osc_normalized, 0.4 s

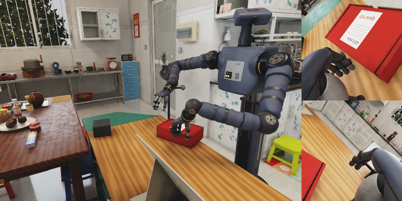R 494 -238 892, 35 14 -93, 86 35 37, 77, tips 15 0 124, 23 93 126, 7 93 125, -10 40 66, -21 39 59. L 514 43 822, -1 5 -100, 0 100 5, 53, tips 15 -13 125, 20 -82 126, 4 -81 125, -12 -81 122, -27 -83 109. Base. Camera 1054 769 1299, -42 -86 -29, -89 45 -3

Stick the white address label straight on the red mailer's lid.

[0.000, 0.000, 0.000, 0.000, 0.000, 0.000, -0.62, 0.000, 0.000, 0.000, 0.000, 0.000, 0.000, 0.000, 0.000, 0.000, 0.000, 0.000, 0.000, 0.000, 0.000, 0.000, 0.005, 0.001, -0.001, 0.000, 0.000, 0.000, -0.11, 0.000, 0.000, 0.000, 0.000, 0.000, 0.000, 0.000, 0.000, 0.000, 0.000, 0.000, 0.000, 0.000, 0.000, 0.000, 0.000, 0.000, 0.000]
